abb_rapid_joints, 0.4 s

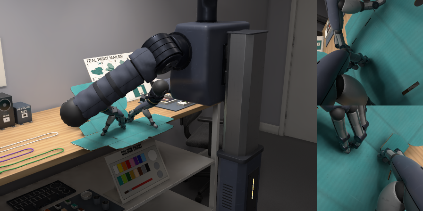R joints 46 33 -83 118 15 -85 80, 427 -65 864, -3 0 -100, 100 6 -3, 96, tips 15 -36 106, 21 130 107, 4 130 109, -13 131 104, -31 125 83. L joints 44 41 -67 102 73 -49 -50, 474 72 873, 26 -4 -97, 6 100 -3, 96, tips 13 13 123, 22 -106 124, 4 -107 126, -13 -107 122, -28 -103 103. Torso joints 767. Base. Camera -639 1066 1418, 62 -73 -28, -76 -65 -1
T_ROB_R: MoveAbsJ [45.7,33.5,-83.1,118.4,14.9,-84.7,80.3], vmax, fine, tool0;
T_ROB_R: g_MoveTo 96.0;
T_ROB_R: Set_thumb [15.0,-36.4,106.1];
T_ROB_R: Set_index [21.0,129.8,107.2];
T_ROB_R: Set_middle [4.1,129.8,108.6];
T_ROB_R: Set_ring [-12.6,131.3,104.1];
T_ROB_R: Set_little [-30.8,125.3,83.0];
T_ROB_L: MoveAbsJ [44.3,41.2,-67.4,102.5,73.0,-49.4,-49.6], vmax, fine, tool0;
T_ROB_L: g_MoveTo 96.0;
T_ROB_L: Set_thumb [12.6,12.5,122.7];
T_ROB_L: Set_index [21.7,-105.7,124.2];
T_ROB_L: Set_middle [3.9,-106.5,125.5];
T_ROB_L: Set_ring [-12.6,-107.1,121.8];
T_ROB_L: Set_little [-27.9,-103.3,102.8];
Set_torso [767.4];
Set_base [0.0,0.0,0.0];

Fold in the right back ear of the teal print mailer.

T_ROB_R: MoveAbsJ [45.1,40.8,-84.8,123.8,13.6,-77.5,75.6], vmax, fine, tool0;
T_ROB_R: Set_thumb [15.1,-36.4,106.1];
T_ROB_R: Set_index [20.9,129.8,107.3];
T_ROB_R: Set_middle [4.1,131.7,107.6];
T_ROB_R: Set_ring [-12.6,130.8,104.7];
T_ROB_R: Set_little [-30.6,125.4,82.9];
T_ROB_L: MoveAbsJ [43.8,40.6,-68.0,100.2,73.5,-49.1,-51.3], vmax, fine, tool0;
T_ROB_L: g_MoveTo 88.6;
T_ROB_L: Set_thumb [18.1,-1.5,126.7];
T_ROB_L: Set_index [23.6,-103.3,125.4];
T_ROB_L: Set_middle [4.5,-99.9,126.8];
T_ROB_L: Set_ring [-12.7,-107.7,121.6];
T_ROB_L: Set_little [-28.2,-104.4,101.8];
Set_torso [766.5];
